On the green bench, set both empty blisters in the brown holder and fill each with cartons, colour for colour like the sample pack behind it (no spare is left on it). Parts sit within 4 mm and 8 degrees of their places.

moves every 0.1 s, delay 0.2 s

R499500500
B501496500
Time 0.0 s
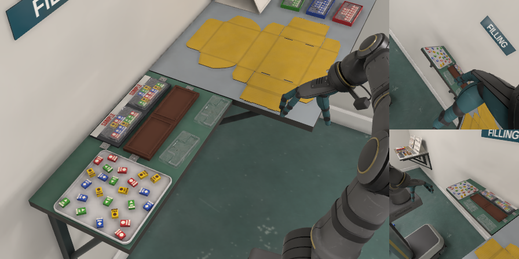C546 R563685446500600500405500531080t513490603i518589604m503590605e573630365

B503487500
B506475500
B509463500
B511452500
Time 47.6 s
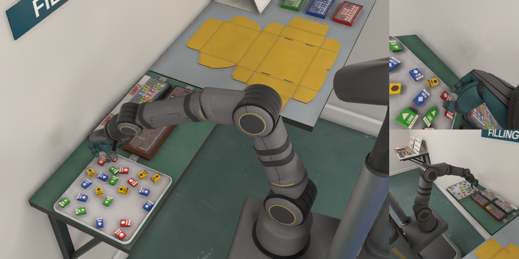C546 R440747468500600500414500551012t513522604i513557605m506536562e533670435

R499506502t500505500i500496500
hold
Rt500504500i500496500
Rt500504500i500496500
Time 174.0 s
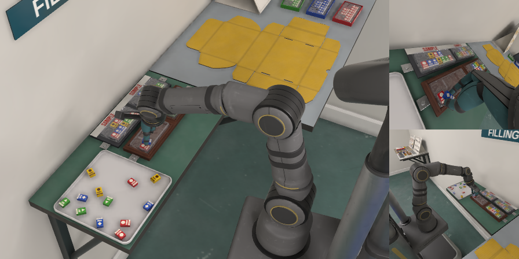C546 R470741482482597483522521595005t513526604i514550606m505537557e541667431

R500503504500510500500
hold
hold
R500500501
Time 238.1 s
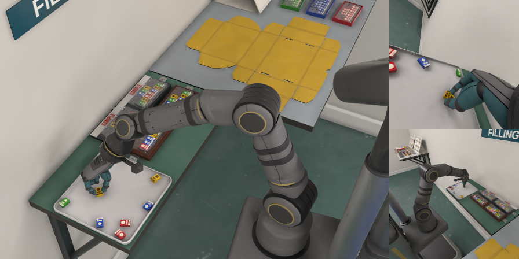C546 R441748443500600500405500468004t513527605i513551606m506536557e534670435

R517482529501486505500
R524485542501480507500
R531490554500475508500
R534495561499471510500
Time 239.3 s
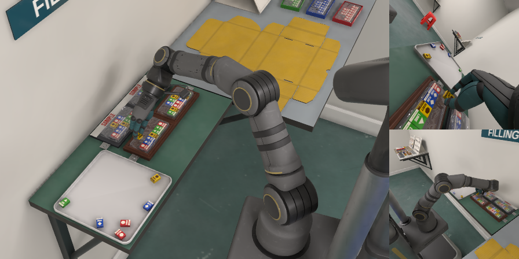C546 R465742488478597487454478414004t513527605i513551606m506536556e535683463

hold
R500500500
hold
hold
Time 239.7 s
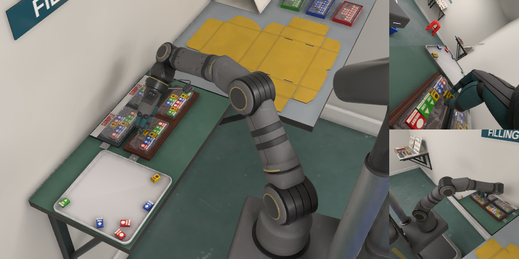C546 R466743491478596486458478412004t513527605i513551606m506536556e535685464

hold
hold
R499499499
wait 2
R500500500
hold
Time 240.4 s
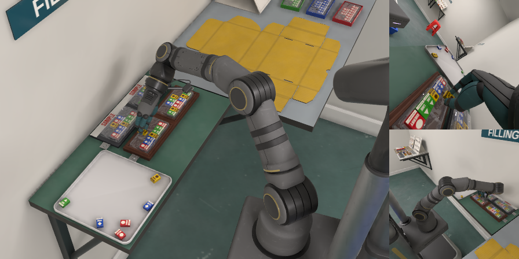C546 R466743490478596486458478412004t513527605i513551606m506536556e535684464

hold
R501502500498500501500
R501504501497500502500
R501506501
R500505501
R501504499
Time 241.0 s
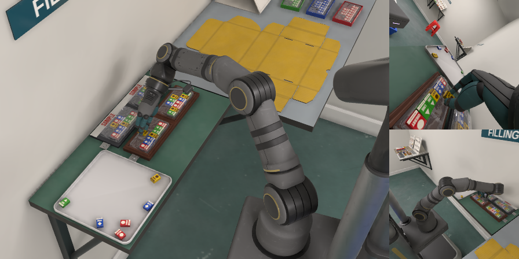C546 R467744491476596484458475413004t513527605i513551606m506536556e535685465

R503502498
R502502499499500498500
R500503500498500497500
R498503499498500497500
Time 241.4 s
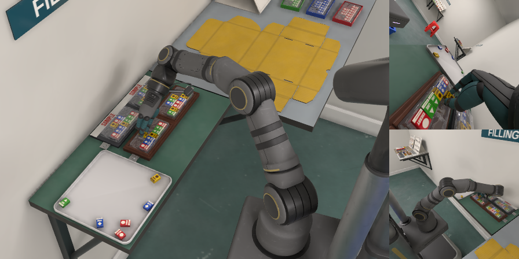C546 R467745490476596483458474413004t513527605i513551606m506536556e535685465

R498502498t501505499i501494498
Rt500502500i500498500
Rt500499500i500501500
R499501499i500502500
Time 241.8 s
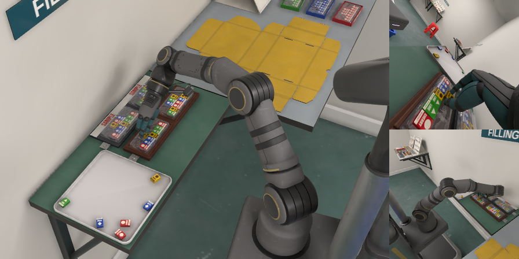C546 R467746490479596482458474413004t513526605i513551606m506536556e534686466

Rt500499500i500503500
Rt500498500
Rt500495500i499507500m500500501
Rm500500502
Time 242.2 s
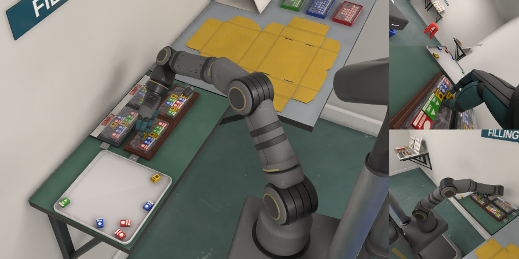C546 R467746490479596482458474413007t512525605i513553606m506536556e534686466

Rt501498499i500505499m500501503
Ri500501500m499501503
Ri500499500m499501503
Ri500498500
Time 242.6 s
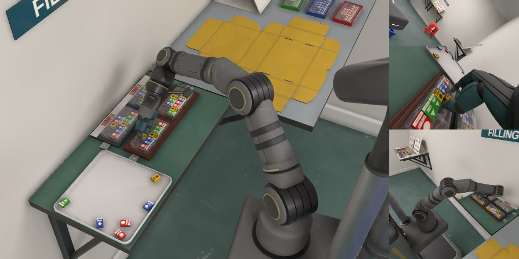C546 R467746490479596482458474413013t512522604i513559605m506537559e534686466

hold
Rm500500501
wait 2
R500493500m500500501
R500488499
R499486492501498499500
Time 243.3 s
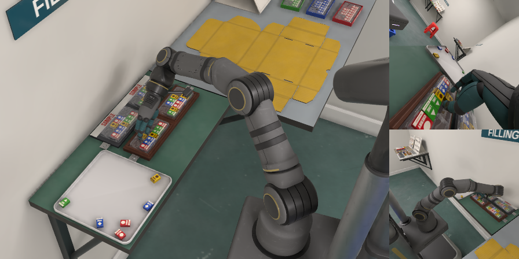C546 R467746490479596482458474413013t513521604i513558605m505537561e534686466

R498489481502496498500
R495492465503493497500
R494494450504490496500
R492496436505488495500
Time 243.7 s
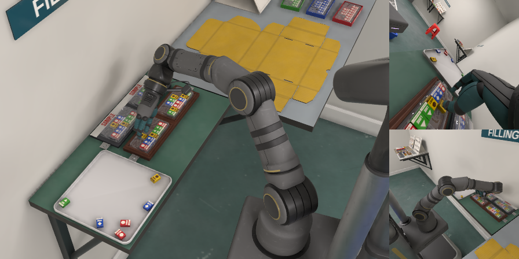C546 R466741484481597483461477411013t513521604i513558605m505537562e535682462

R492498427506486494500
R492499423506485494500
R492499422507485494500
R492500421507485495500
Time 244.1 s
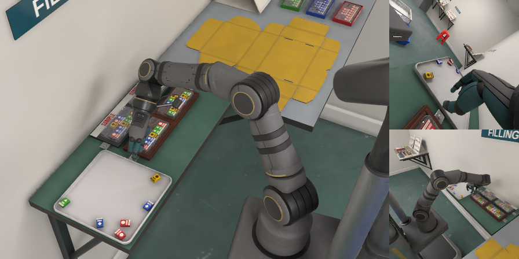C546 R464741460490599488474485404013t513521604i513558605m505537562e535675450

R491501422507485495500
R492506429506486496500
R493510439506488497500
R496513454504491498500
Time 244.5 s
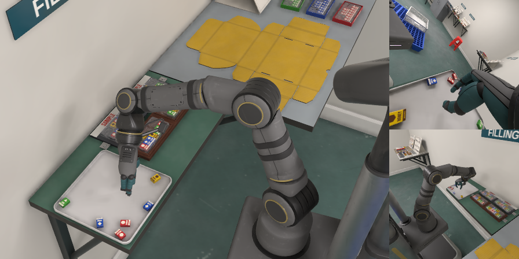C546 R462741433497600495491495400013t513521604i513558605m505537562e534672441

R497511467503493499500
R498507482
hold
hold
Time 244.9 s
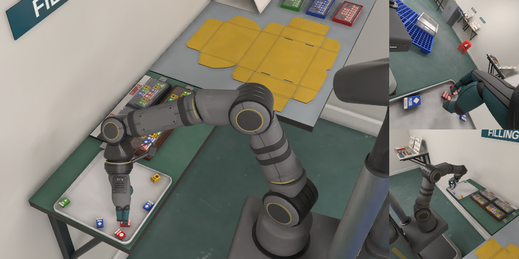C546 R461745419500600500501500400013t513521604i513558605m505537562e531672438

hold
R500500501
hold
hold
R500500502
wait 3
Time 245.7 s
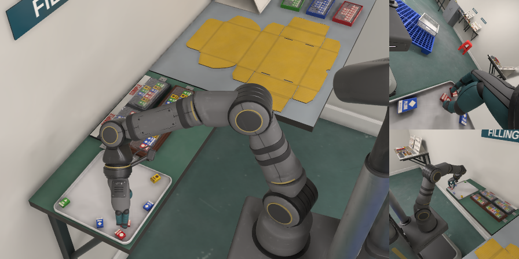C546 R461746419499600500501500400013t513521604i513558605m505537562e531672438

R500504500
R500508500500500499500
R500510500
R500509500
